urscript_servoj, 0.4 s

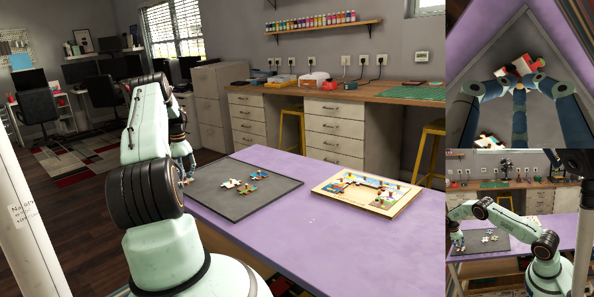R joints 42 57 57 6 62 35, 463 -438 855, -4 3 -100, 19 -98 -3, 8, tips 0 -12 147, 10 6 147, -10 5 146. Torso joints 270. Base. Camera -530 262 1379, 69 -64 -34, -71 -69 -13
servoj([0.7303, 1.0014, 0.9944, 0.0978, 1.0888, 0.6046])
rq_move(241)
set_thumb([0.000, -0.012, 0.147])
set_index([0.010, 0.006, 0.147])
set_middle([-0.010, 0.005, 0.146])
set_torso([0.270])
set_base([0.000, 0.000, 0.0000])

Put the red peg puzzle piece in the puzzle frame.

servoj([0.7630, 0.9193, 1.0533, 0.0966, 1.1129, 0.5221])
rq_move(255)
set_thumb([0.000, -0.008, 0.145])
set_index([0.005, 0.003, 0.144])
set_middle([-0.007, 0.004, 0.144])
set_base([0.000, 0.000, -0.0001])
